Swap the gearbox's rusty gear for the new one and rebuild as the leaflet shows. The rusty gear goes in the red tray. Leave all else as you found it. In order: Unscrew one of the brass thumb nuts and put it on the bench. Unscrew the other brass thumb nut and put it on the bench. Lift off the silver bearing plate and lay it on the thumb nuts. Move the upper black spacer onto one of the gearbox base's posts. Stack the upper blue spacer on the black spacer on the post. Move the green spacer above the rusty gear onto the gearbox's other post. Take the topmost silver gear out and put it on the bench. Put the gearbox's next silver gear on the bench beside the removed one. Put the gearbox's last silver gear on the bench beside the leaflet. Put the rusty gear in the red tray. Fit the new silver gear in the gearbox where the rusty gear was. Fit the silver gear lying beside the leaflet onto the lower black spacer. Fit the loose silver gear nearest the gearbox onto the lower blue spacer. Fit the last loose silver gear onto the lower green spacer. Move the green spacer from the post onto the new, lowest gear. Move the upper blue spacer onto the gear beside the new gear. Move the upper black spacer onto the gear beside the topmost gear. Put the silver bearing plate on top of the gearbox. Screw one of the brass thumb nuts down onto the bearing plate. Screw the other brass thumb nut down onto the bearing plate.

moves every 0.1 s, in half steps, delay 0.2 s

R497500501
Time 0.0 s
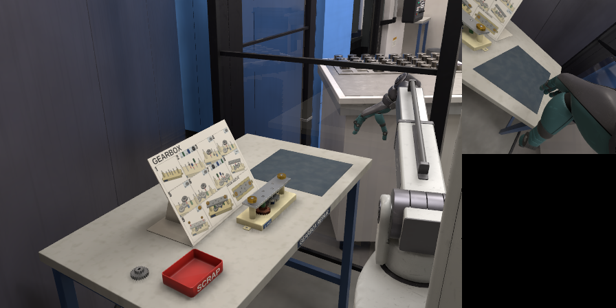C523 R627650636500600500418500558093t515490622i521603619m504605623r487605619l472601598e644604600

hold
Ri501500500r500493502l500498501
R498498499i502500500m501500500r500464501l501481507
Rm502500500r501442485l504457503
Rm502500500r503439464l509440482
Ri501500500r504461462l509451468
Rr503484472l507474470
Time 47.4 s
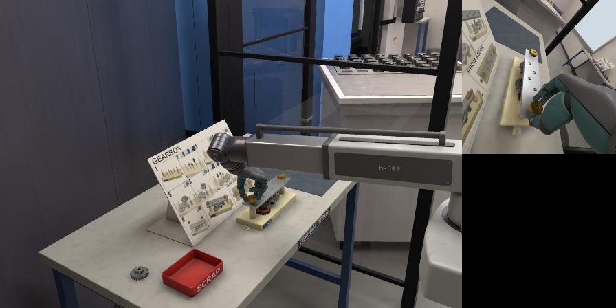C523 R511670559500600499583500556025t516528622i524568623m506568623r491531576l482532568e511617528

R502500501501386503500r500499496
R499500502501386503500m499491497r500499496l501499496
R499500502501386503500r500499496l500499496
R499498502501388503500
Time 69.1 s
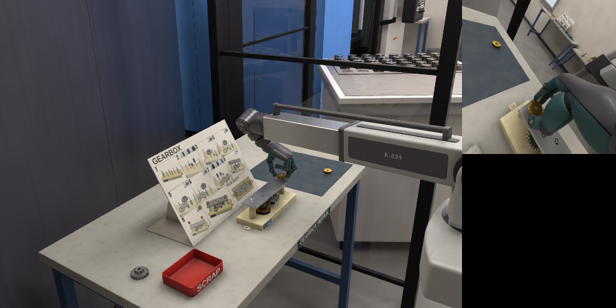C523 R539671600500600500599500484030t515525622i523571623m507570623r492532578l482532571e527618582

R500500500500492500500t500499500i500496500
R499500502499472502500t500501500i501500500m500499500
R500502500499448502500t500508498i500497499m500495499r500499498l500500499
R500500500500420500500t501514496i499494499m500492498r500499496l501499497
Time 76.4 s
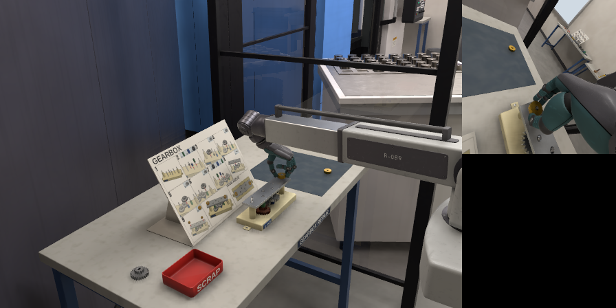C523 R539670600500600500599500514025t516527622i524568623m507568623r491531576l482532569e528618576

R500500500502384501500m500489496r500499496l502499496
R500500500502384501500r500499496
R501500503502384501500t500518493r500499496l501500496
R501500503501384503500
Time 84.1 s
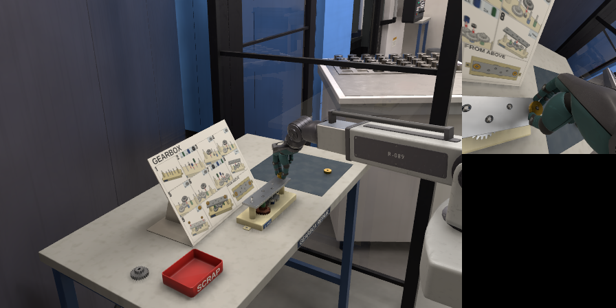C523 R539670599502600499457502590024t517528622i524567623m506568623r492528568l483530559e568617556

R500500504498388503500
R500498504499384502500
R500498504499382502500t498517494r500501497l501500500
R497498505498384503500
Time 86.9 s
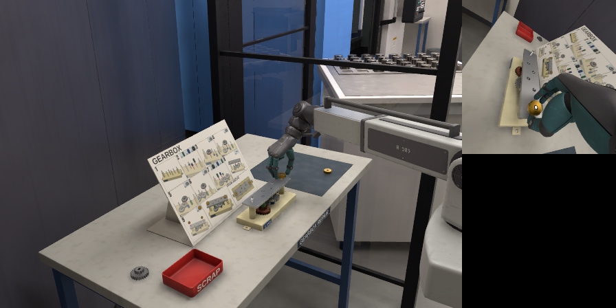C523 R539670600501600500407501463036t516522622i524573623m507574623r493529566l483531557e573617591

R500500500502614501500r500500505l500500506
R498498499502612501500r500500504l500500505
R498498499503610499500r500501503
R498500499504606498500
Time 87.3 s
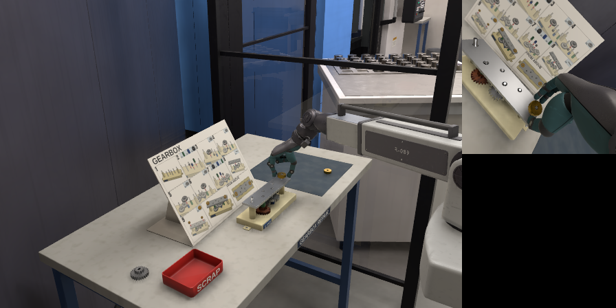C523 R540670600501600498411502545037t515522622i524573623m507574623r492529574l482531565e577617570

R497500501504606498500r499501501l500501502
R496500502503610499500r499501501
R496498502504614498500r500501501
R499498502502616497500l500501502
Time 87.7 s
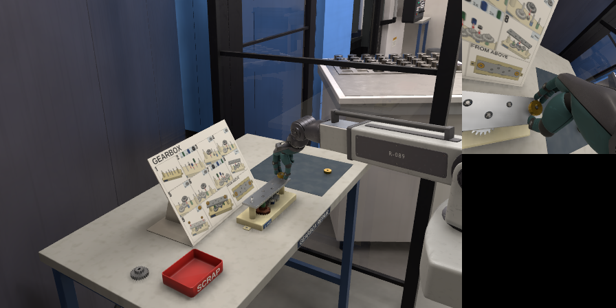C523 R540670599500600498469502595037t515522622i524573623m507574623r492530577l482531569e566617555

R499498502500616496500
R498500503500616496500
R498500503500618496500
R499500502499618497500
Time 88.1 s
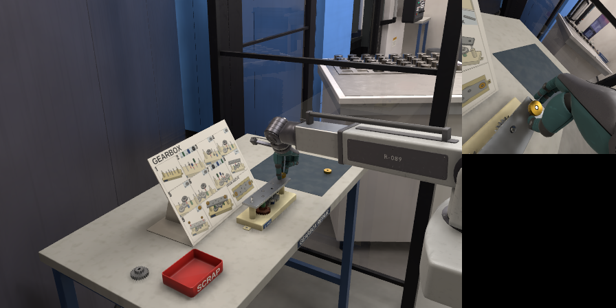C523 R539670600498600499550501587037t515522622i524573623m507574623r492532578l482532570e546617556

R499500502498616499500
R499498502497600498500
R499498502498572496500
R500498500497542498500
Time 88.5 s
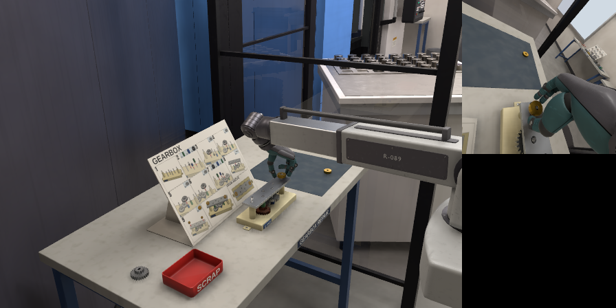C523 R539670600498600501598501519037t515522622i524573623m507574623r492532578l482532571e530617572

R500500500497518498500
hold
hold
Ri500498500m500499500
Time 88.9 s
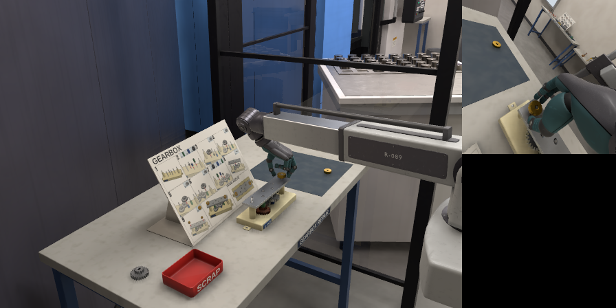C523 R539670600500600500599500483037t515522622i524573623m507574623r492532578l482532571e527617582

R499500502500498500500t500504500i500495500m500495500
Rt500505500i500494500m500494500
R500498500500496500500t500505500i500493500m500494500
R500498500500496500500t500504500i500496500m500499500
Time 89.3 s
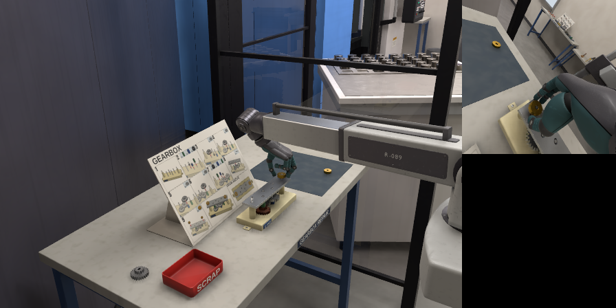C523 R539670600500600500599500484032t515524622i524570623m507571623r492532578l482532571e527618582

R500500500500496500500t500501499m500498499
R499500502500492500500t501508498i499494499m500495498r500499498l501500499
R499500502500472500500t501514496i499491498m499491497r500499496l502499496
R500500500500448500500t502518494i499489497m499490496
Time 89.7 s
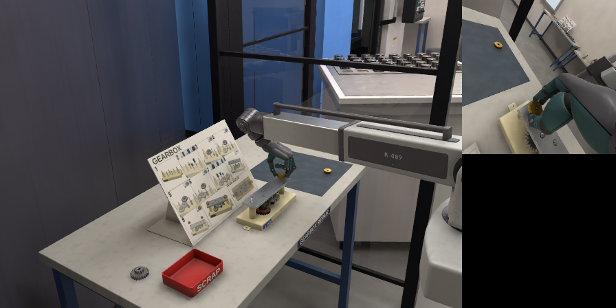C523 R539670600500600500599500487027t515526622i524568624m507569623r492532578l482532571e527617581

R500500500502420501500r500499496l502499496
R499500502502398501500t501518494i498489498m500490497r500499496l502499496
R500498500500386500500i498489498r500499496l501499496
R500500500500382500500r500499496l501499496
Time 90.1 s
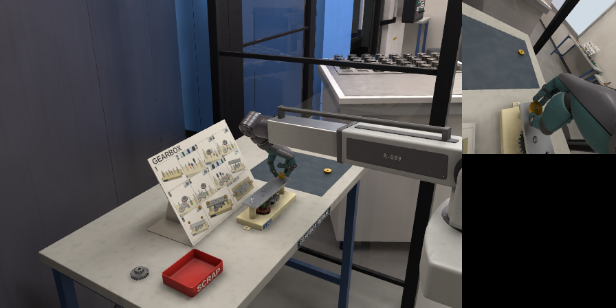C523 R539670600500600500595500532024t516527622i524566623m506567622r492530574l483531566e530617572

R500500500502382501500m500491497r500499496l501500497
R500500500502384501500r500499496l501500497
R500500500501384503500r500499496
R500500500501384503500
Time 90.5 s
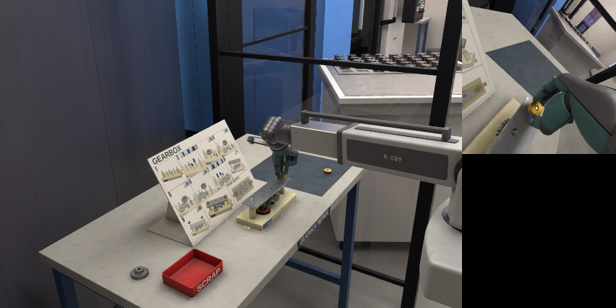C523 R539670600501600499539501592024t515527622i524566623m506567623r492529570l484530561e545617556

R500500500501388503500r500499496l500501499
R499500502501392503500
R501500503501392503500
R501500503500392504500r500500497l500501499
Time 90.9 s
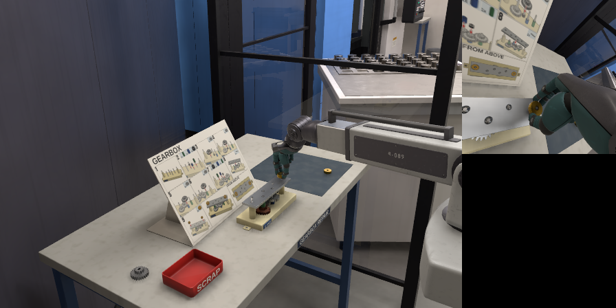C523 R539670600502600499458501591024t515527622i524566623m506567623r492528567l484530558e565616555

R501500503498388503500
R501498503499384502500
R498498503499384502500
R498498503496384502500
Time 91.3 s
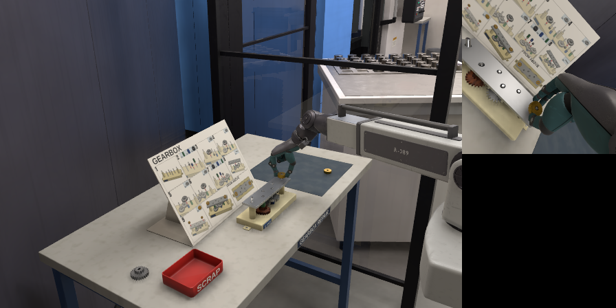C523 R539670600501600501405501532024t516527622i524566623m506567623r492528565l483531557e577617569

R498498503497382501500
R498498503497382501500
R499498502497384501500
R498498503497384498500t499519494m500492497r499501498
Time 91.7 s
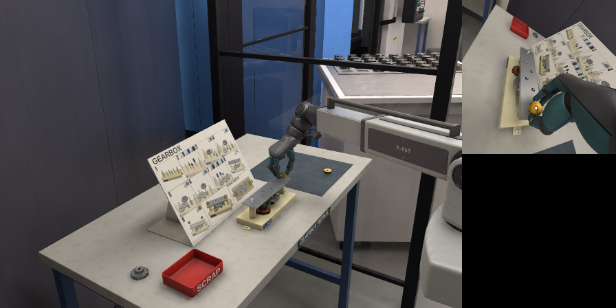C523 R539670600500600502413501450024t516527622i524566623m506566623r492528565l483531556e573617591

R498498503497404498500
R498498503497430498500
R499498502498460499500
hold
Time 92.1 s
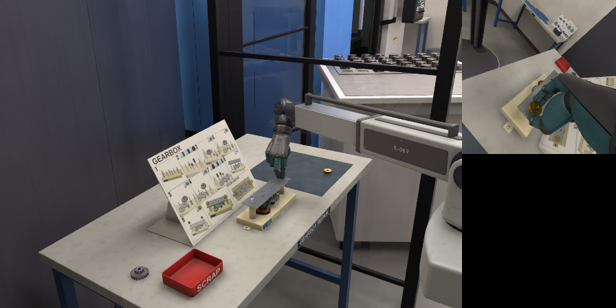C523 R539670600500600501470500405024t516527622i524566623m506567623r492528564l483531556e557617605

hold
Rt499516495
R497498501500502500500t499507498i499495499m500496499r500500499
R497498501500504500500t500499500i500501500m500501500r501500500l501500500
R499498502500508500500r499500500l499500500
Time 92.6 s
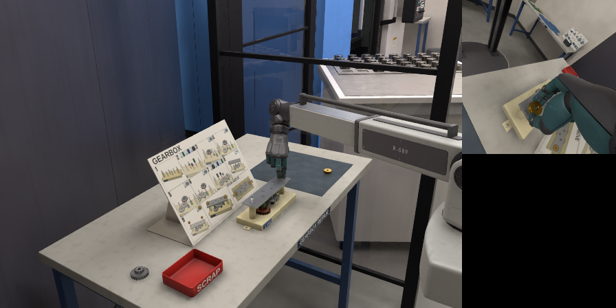C523 R539670600500600500482500402024t515528622i524567623m506567623r492529564l483531556e553617606

R499500502500528500500i500501500m500501500r499500500l499500500
R499500502500552500500t500499500l500500501
R500500500500580500500t500498500i500502500m500502500r500500501
R500500500500604500500t500494500i499506500m500505500r500500503l501500503
